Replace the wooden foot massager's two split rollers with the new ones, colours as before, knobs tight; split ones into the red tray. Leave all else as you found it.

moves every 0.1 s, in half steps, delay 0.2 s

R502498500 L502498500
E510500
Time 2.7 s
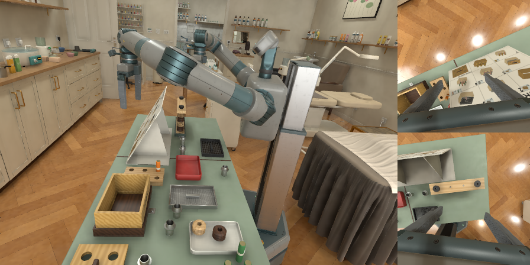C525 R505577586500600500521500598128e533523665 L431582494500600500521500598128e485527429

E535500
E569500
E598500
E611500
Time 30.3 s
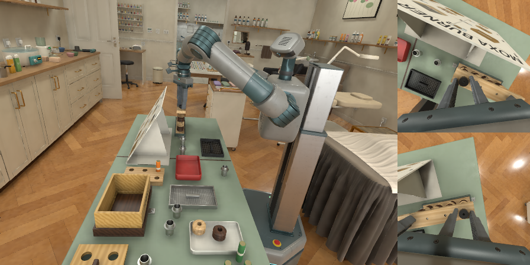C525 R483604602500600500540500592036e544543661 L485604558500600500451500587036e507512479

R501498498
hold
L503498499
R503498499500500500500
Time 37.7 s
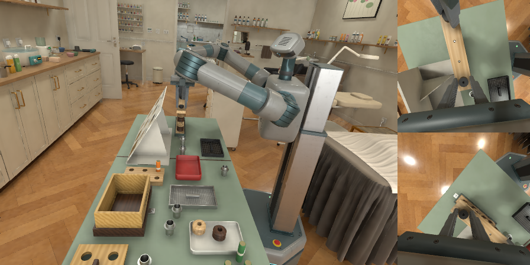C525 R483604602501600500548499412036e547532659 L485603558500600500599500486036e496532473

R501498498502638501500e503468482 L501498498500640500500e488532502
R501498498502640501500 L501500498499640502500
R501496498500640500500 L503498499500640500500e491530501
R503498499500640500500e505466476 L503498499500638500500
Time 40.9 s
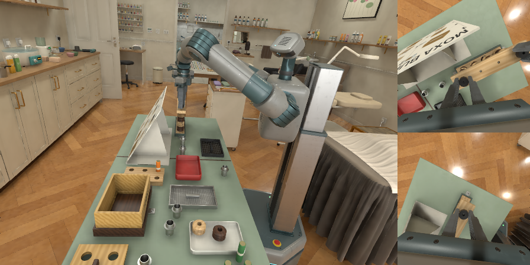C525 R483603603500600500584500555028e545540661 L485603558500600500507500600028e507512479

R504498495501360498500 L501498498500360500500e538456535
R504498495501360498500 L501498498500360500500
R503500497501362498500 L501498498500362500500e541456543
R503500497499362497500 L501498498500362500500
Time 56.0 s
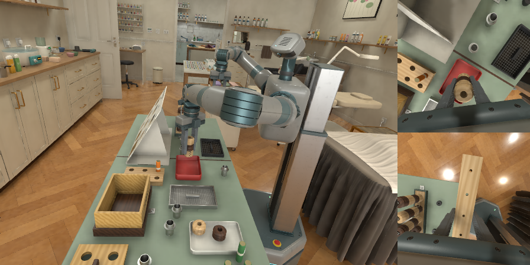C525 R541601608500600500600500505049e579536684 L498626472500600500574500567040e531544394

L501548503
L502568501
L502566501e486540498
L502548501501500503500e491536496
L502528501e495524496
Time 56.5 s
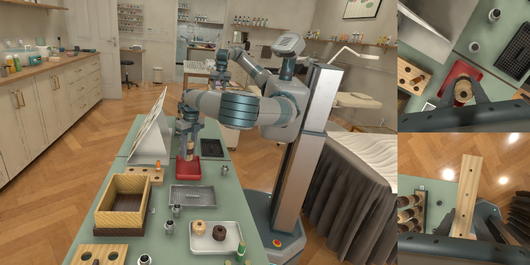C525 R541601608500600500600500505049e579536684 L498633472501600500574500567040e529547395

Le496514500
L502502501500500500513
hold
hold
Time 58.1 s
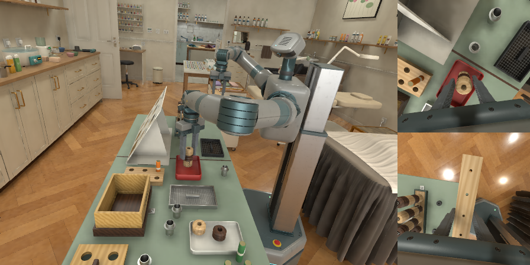C525 R541601608500600500600500505049e579536684 L499632472500600500574500567040e529550394

L502496501
L502488501
L502476496500500500490
L503460471e528494479
L506448438e556502458
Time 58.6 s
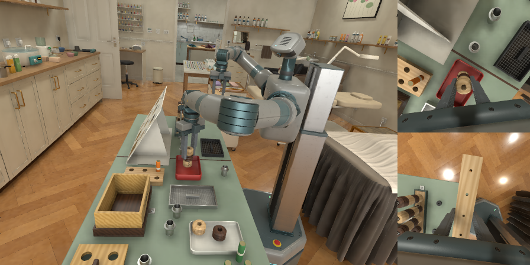C525 R541601608500600500600500505049e579536684 L499632472500600500574500567040e529550394

L510456402e581526438
L512474380e595548431
L513490367e601564433
L513496363e602570440
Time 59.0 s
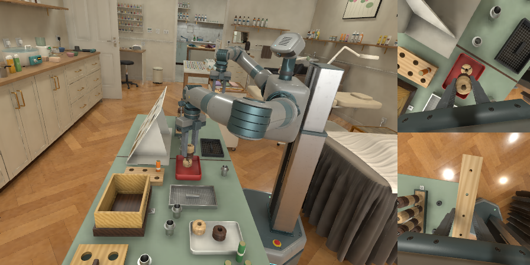C525 R541601608500600500600500505049e579536684 L499624463500600501574500567040e538551387

L513498363
L513500363
L513500363
L511498362
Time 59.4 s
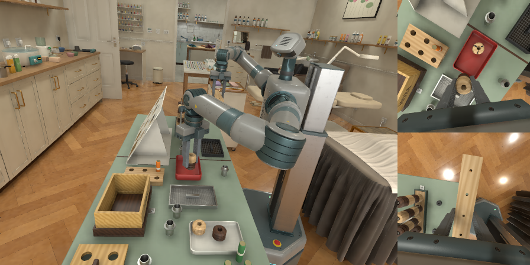C525 R541601608500600500600500505049e579536684 L501623439500600501574499567040e557564375

L513498363
L513498363e563554489
L513498363e552550493
L512500365e550536494
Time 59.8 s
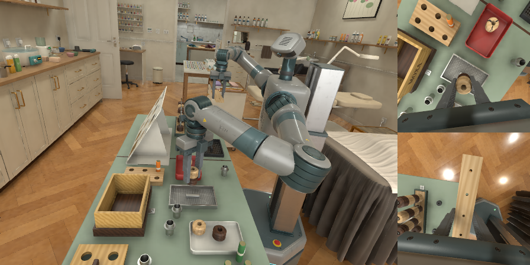C525 R541601608500600500600500505049e579536684 L503623412500600502574499567040e576578370

L510502379e538516496
L510504402e532500496
L507502440e519492497
L503500471e507494499
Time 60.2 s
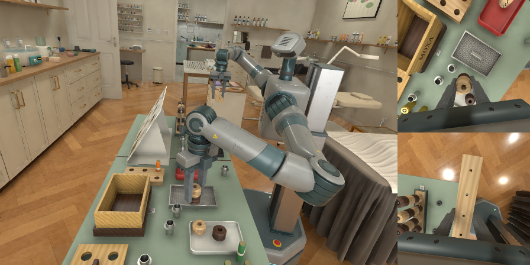C525 R541601608500600500600500505049e579536684 L505623392500600502574499567040e582583369

hold
hold
hold
hold
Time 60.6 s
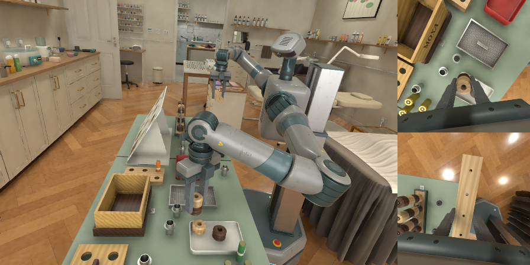C525 R541601608500600500600500505049e579536684 L505624384500600500574500567040e585582369

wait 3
L501496503
hold
hold
L521516487e522504498
L535532473e545502497
L535538473e545498497
L519528484e527494498
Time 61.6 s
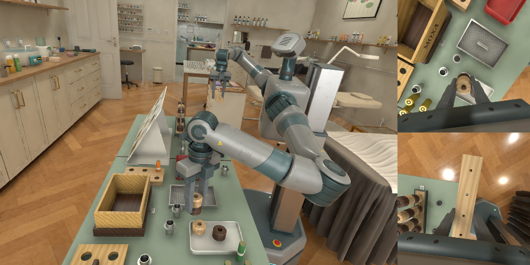C525 R541601608500600500600500505049e579536684 L506625384500600500574500567040e585582369

L506520496e512490498
L502514501e507494499
Le500500500
hold
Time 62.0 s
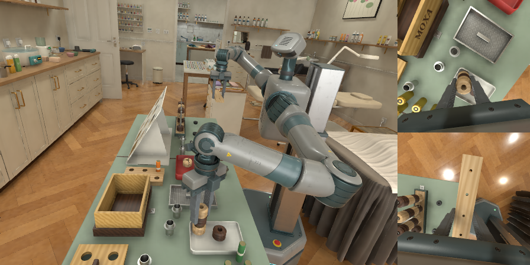C525 R541601608500600500600500505049e579536684 L510631380500600500574500567040e592582368

L502498501
hold
hold
L502498501500500500514
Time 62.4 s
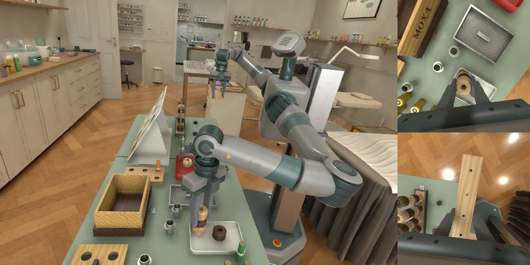C525 R541601608500600500600500505049e579536684 L510632380500600500574500567040e592582368

hold
hold
hold
L501500503
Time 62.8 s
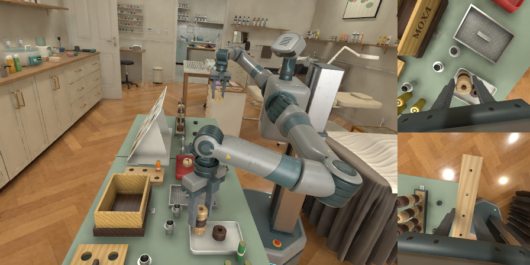C525 R541601608500600500600500505049e579536684 L510632380500600500574500567054e592582368

L501512503
L502528501
L504536502
L502536501
L502522501
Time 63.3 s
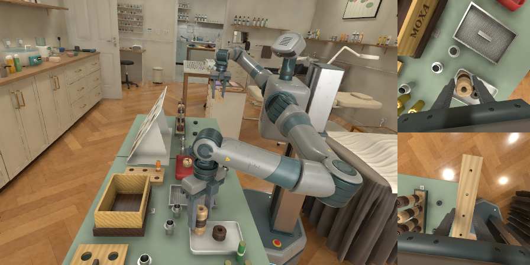C525 R541601608500600500600500505049e579536684 L509636380500600500574500567054e592582368

L502510501
hold
hold
L502496501499500502479
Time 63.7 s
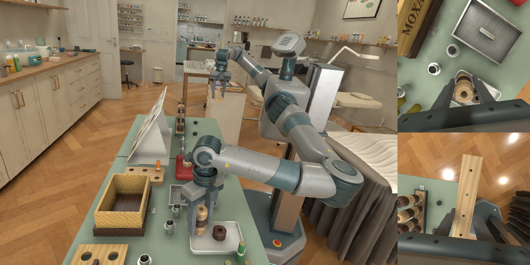C525 R541601608500600500600500505049e579536684 L510640380500600500574500567054e593582368

hold
hold
hold
L501494503
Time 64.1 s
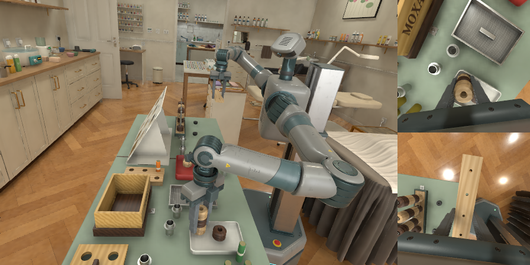C525 R541601608500600500600500505049e579536684 L510640380500600500574500567040e593582368

L501474503
L501450507500500500490
L499424528
L494412556
L490422589500498500500e445484503
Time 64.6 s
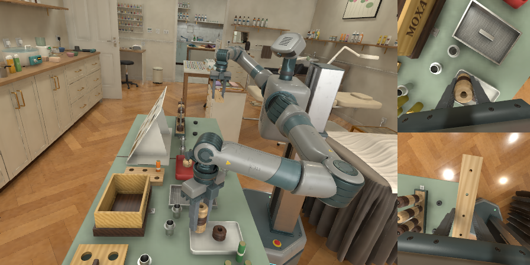C525 R541601608500600500600500505049e579536684 L509635381499600500574500567040e592581368

L486440613
L485458626501498498500
L485468632501498498500
L484472634
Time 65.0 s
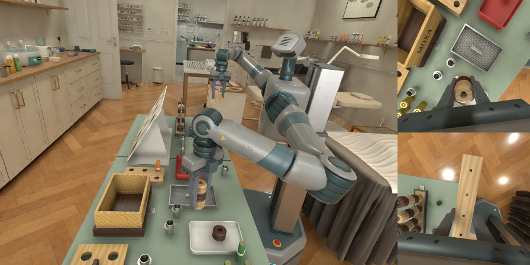C525 R541601608500600500600500505049e579536684 L507622396499600500574501568040e583577369

L485474637503498499500
L483474636
L483472636502498501500
L483474636502498501500e401448535
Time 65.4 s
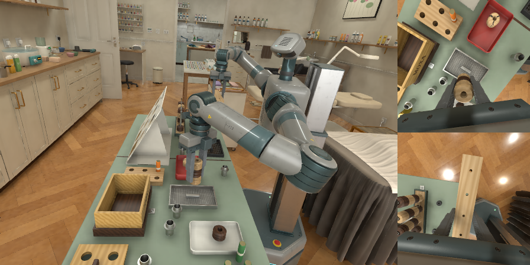C525 R541601608500600500600500505049e579536684 L504617419500600499573501569040e568571371

L486474635
L484472634503498499500
L484472634503498499500
L483474636
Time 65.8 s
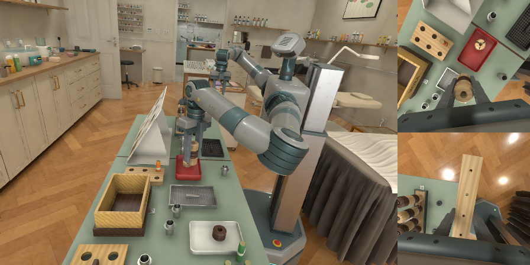C525 R541601608500600500600500505049e579536684 L501614440499600499572501569040e555564376

L483474636502498501500
L483474636502498501500e397444588
L484472634502496501500e402444596
L484472634e408446603
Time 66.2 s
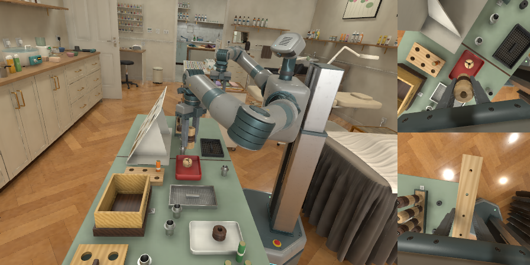C525 R541601608500600500600500505049e579536684 L498609463500600499571500570040e535554388

L484472634e415450608
L484474634502498501500
L484474634
L483474631502498501500
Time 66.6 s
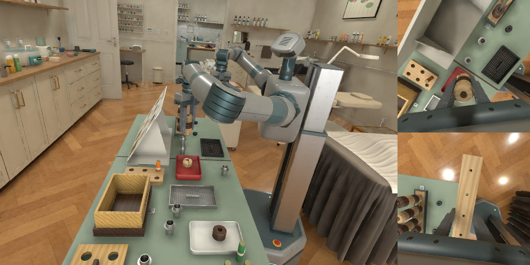C525 R541601608500600500600500505049e579536684 L495605487500600499570500571040e518544406

L485474632502498501500
L485472632502498501500e450464627
L485474632
L483476631502498501500
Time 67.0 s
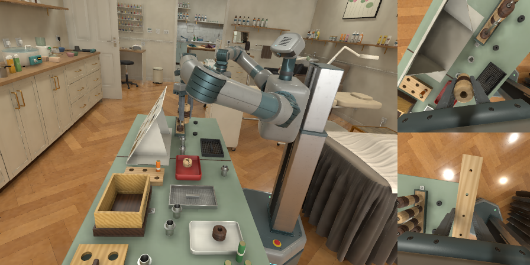C525 R541601608500600500600500505049e579536684 L491600514500600500569500572040e504536433

L483480631502498501500
L483482631e477484631
L484486630501498503500e484486630
L487490611501498503500e491490613
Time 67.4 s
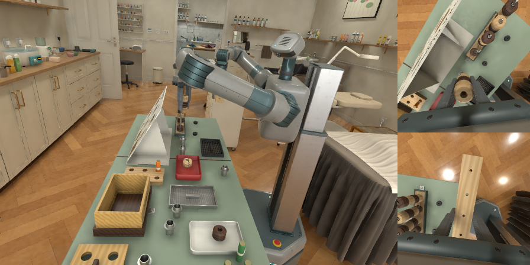C525 R541601608500600500600500505049e579536684 L488596537501600500568500573040e498532456

L490494589
L492498551
hold
L499498502
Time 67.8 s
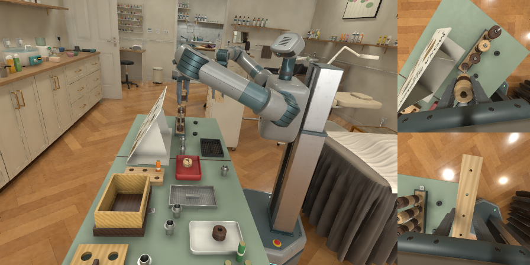C525 R541601609500600500600500505049e579536684 L486595555500600499567500574040e497530471

hold
hold
hold
hold
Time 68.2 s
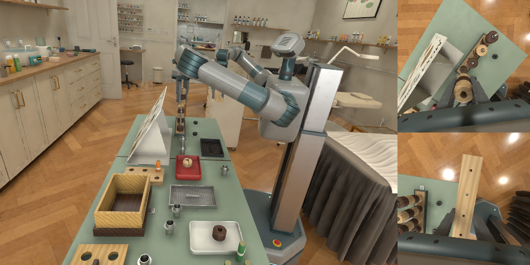C525 R541601608500600500600500505049e579536684 L485595558500600500567500574040e497530474

L502498496
L500498494
hold
L502498494
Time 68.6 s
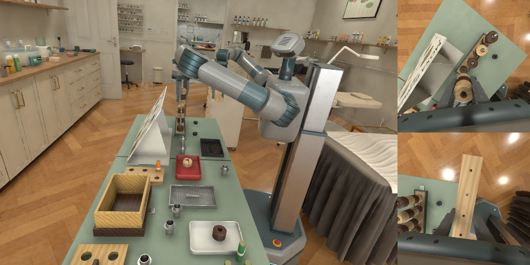C525 R541601609500600500600500505049e579536684 L485595558500600500567500574040e497530474

hold
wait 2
L501506498
L499516497
L501528498
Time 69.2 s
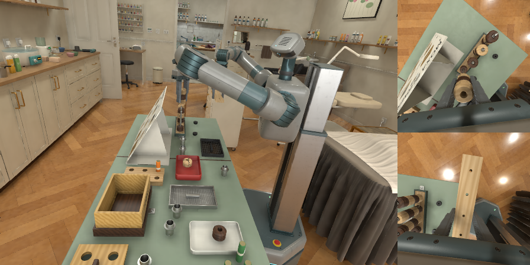C525 R541601609500600500600500505049e579536684 L485595558500600500567500574040e497530473

L501536498
L501542498
L502546496
L502556496
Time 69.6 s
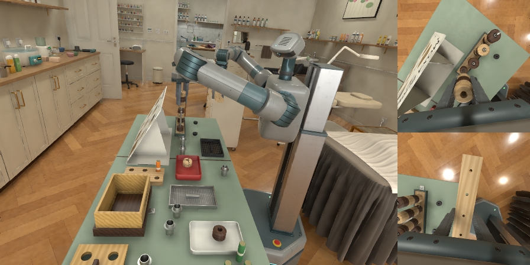C525 R541601609500600500600500505049e579536684 L485599558500600500567500574040e496533473

L501564498e488534502
L501578498e487540505
L503584499
L503584499
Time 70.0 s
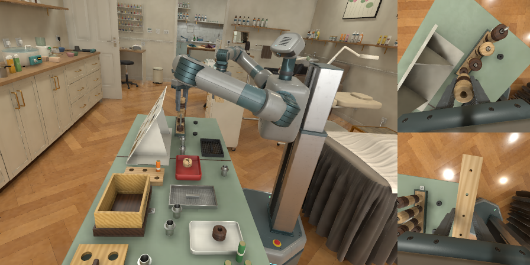C525 R541601609500600500600500505049e579536684 L485609558500600500567500574040e494538473

L501574498
L501552498
L501528498
hold
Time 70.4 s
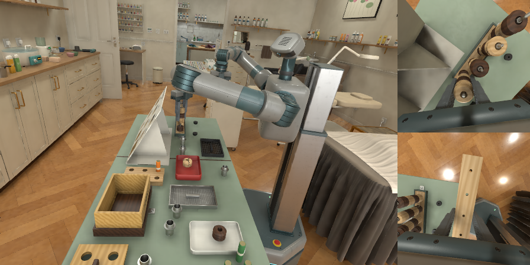C525 R541601609500600500600500505049e579536684 L485624558500600500567500574040e492546474

hold
hold
L502498496500500500516
hold
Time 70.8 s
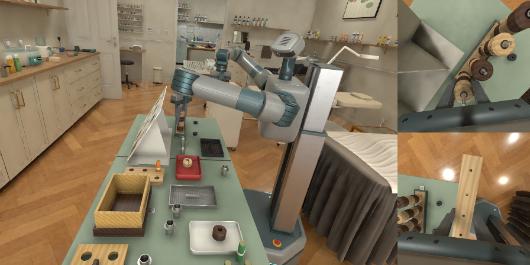C525 R541601609500600500600500505049e579536684 L485628558500600500567500574040e491548474

hold
hold
L501494498
L501466498
L503432499e509462499
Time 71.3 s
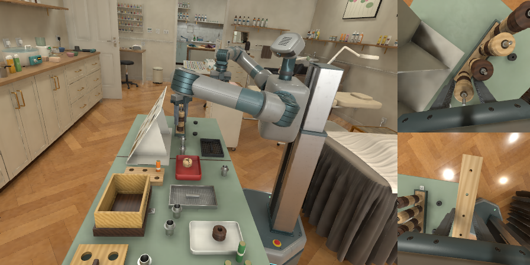C525 R541601609500600500600500505049e579536684 L485628558500600500567500574056e491548474

L503398499e516442498
L503382497
L503388499
L503406499
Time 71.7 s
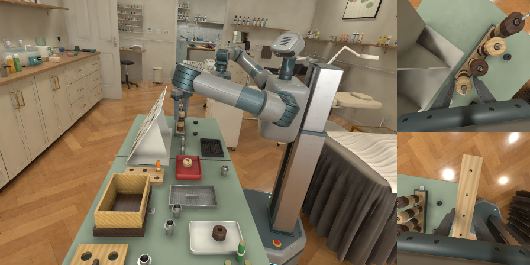C525 R541601609500600500600500505049e579536684 L485618558500600500567500574056e493542473

L501428513500508500500
L501446530500516500500
L499464560500532500500
L498482585500544500500e503502592
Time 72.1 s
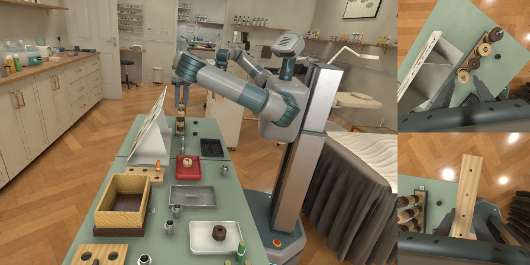C525 R541601608500600500600500505049e579536684 L485601558500600500568500573056e496534474

L497492602500552500500
L498498605499554502500
L498514594501548503500
L498536579501540503500
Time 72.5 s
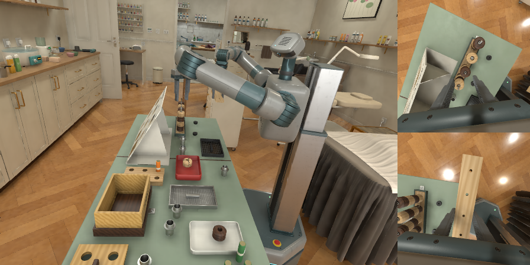C525 R541601609500600500600500505049e579536684 L484596572501600500583500555056e496533488

L499566549502526501500
L500590522e490552524
L500606504e485556505
L501610498
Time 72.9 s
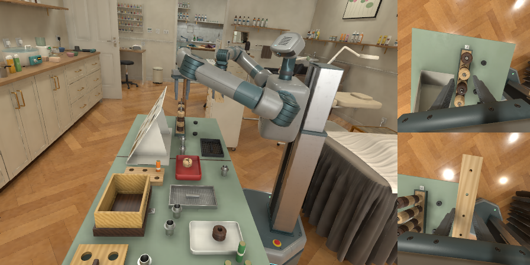C525 R542601609500600500600500505049e579536684 L484602587500600500595500532056e498539503

L502608496
L502604496
L501588498
L501568498e495538507
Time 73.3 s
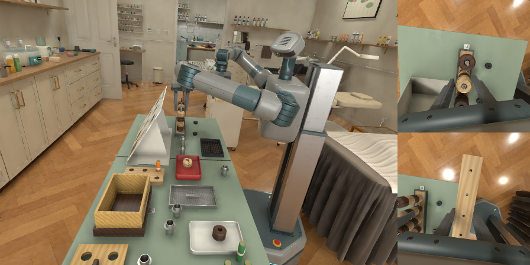C525 R541601608500600500600500505049e579536684 L484621588500600500595500530056e495549503

L503538499e498520504
hold
hold
hold
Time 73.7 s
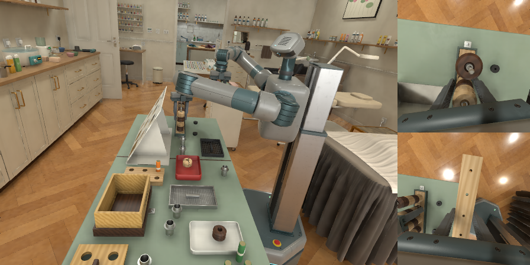C525 R541601609500600500600500505049e579536684 L484635588500600500595500531056e494557504

L501498498500500500477
hold
hold
hold
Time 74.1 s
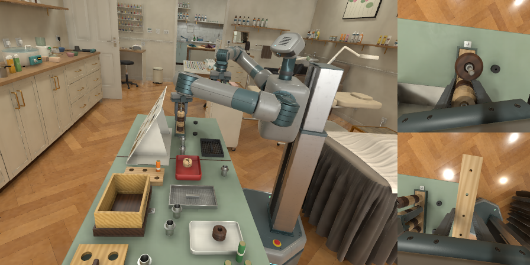C525 R541601609500600500600500505049e579536684 L484635588500600500595500531040e494557504

L502494496
L502472496
L502442496500500500490
L501410498
L503392499
L503382499e516438504
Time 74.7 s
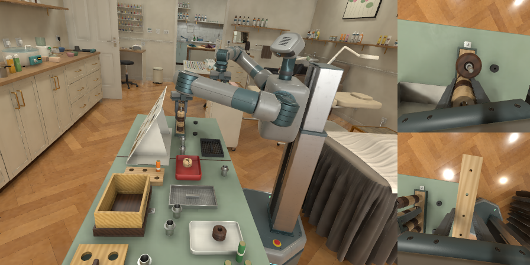C525 R541601609500600500600500505049e579536684 L484629588500600500595500531040e494553503

L503380497e518436503
L502378496e521436506
L503384493e521440502
L507404462
